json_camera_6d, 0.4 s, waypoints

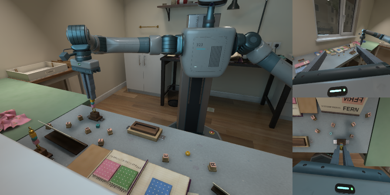R -251 -6 693, 3 90 44, -84 -22 50, 13. L 633 -142 483, -94 23 -26, -35 -59 73, 128. Base. Camera 1192, -3 -90 -44
{"right": {"position": [-0.251, -0.006, 0.693], "rotation": [-0.548, 0.381, -0.745, -0.836, -0.219, 0.503], "gripper": 0.013}, "left": {"position": [0.633, -0.142, 0.483], "rotation": [-0.015, -0.771, -0.637, -0.348, -0.593, 0.726], "gripper": 0.128}, "base": [0.000, 0.000, 0.000]}

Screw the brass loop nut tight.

{"right": {"position": [-0.250, -0.007, 0.694], "rotation": [-0.999, 0.039, -0.027, -0.041, -0.440, 0.897], "gripper": 0.008}, "left": {"position": [0.633, -0.142, 0.483], "rotation": [-0.014, -0.771, -0.637, -0.348, -0.593, 0.726], "gripper": 0.128}, "base": [0.000, 0.000, 0.000]}
